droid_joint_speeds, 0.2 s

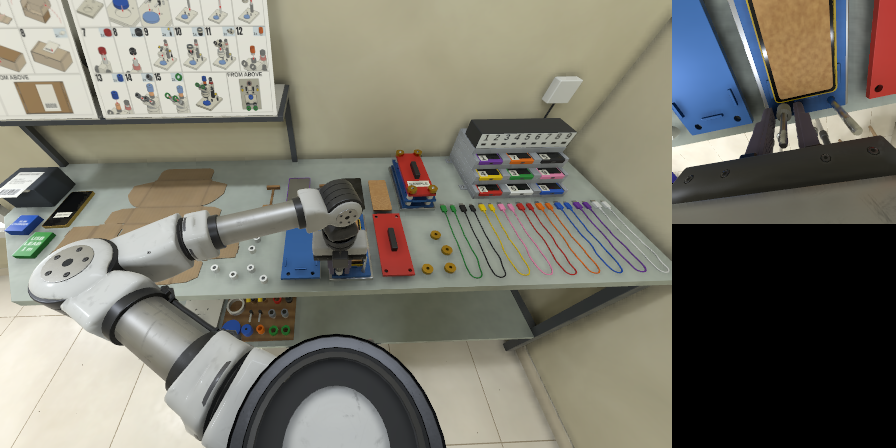R joints -69 90 91 140 91 89 107, 555 -7 40, 0 0 -100, 3 -100 0, 25. Torso joints 587. Base. Head 0 50. Camera 247 0 574, 64 0 -77, 0 -100 0

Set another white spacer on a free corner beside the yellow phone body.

[0.00, 0.04, -0.09, 0.00, -0.10, 0.03, 0.00, 0.71, 0.001, 0.000, 0.000, 0.00, 0.00, 0.00]
